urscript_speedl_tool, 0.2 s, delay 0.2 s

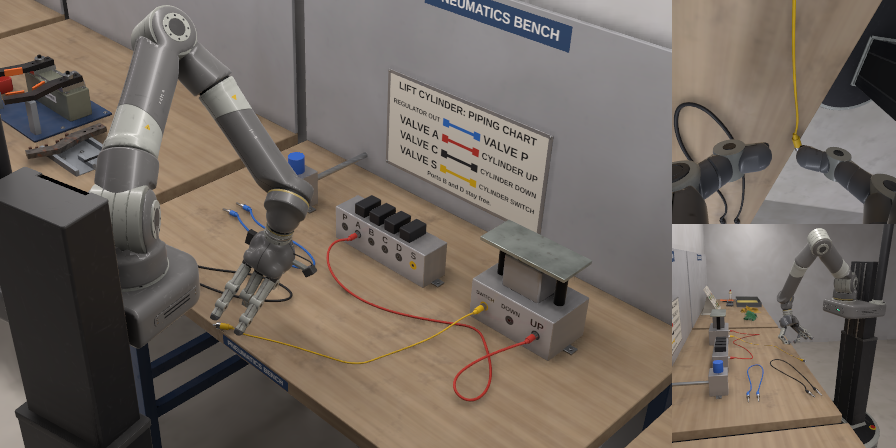R -169 1306 1719, -27 96 8, -48 -6 -88, 22, tips 0 -24 158, 30 125 157, 0 22 160, -30 124 157. Base. Camera 1401, 0 54 84, 100 0 0

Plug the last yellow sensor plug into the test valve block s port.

speedl(in_tool([-0.102, 0.033, 0.037, -0.15, 0.06, -0.57]), a=5)
rq_move(218)
set_thumb([0.000, 0.000, 0.000])
set_index([0.000, 0.000, 0.000])
set_middle([0.000, 0.000, 0.000])
set_ring([0.000, 0.000, 0.000])
set_base([0.000, 0.000, 0.00])
